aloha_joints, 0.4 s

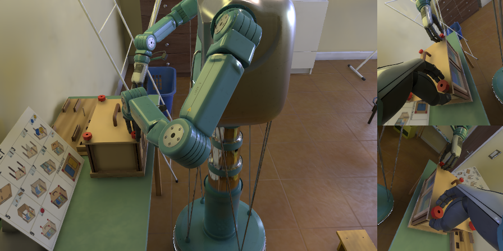R joints 40 59 -68 118 66 -45 -19, 343 -167 932, 0 -1 -100, 34 94 0, 42, tips 15 19 124, 24 75 125, 7 75 125. L joints 37 47 -67 119 50 -53 -2, 344 102 931, 0 1 -100, -41 91 1, 41, tips 15 -19 124, 24 -75 125, 6 -75 126. Torso joints 428. Base. Camera 185 1014 1597, -3 -82 -57, -100 4 -1
[0.653, 0.820, -1.161, 2.077, 0.881, -0.917, -0.038, 0.43, 0.015, -0.019, 0.124, 0.024, -0.075, 0.125, 0.006, -0.075, 0.126, 0.691, 1.025, -1.191, 2.060, 1.155, -0.780, -0.328, 0.43, 0.015, 0.019, 0.124, 0.024, 0.075, 0.125, 0.007, 0.075, 0.125, 0.428, 0.000, 0.000, 0.000]

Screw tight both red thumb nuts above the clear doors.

[0.877, 0.722, -1.278, 1.795, 1.526, -1.071, -0.997, 0.43, 0.015, -0.018, 0.124, 0.024, -0.075, 0.125, 0.006, -0.075, 0.126, 0.930, 0.842, -1.314, 1.737, 1.724, -1.174, -1.358, 0.43, 0.015, 0.019, 0.124, 0.024, 0.075, 0.125, 0.007, 0.075, 0.125, 0.429, 0.000, 0.000, 0.000]
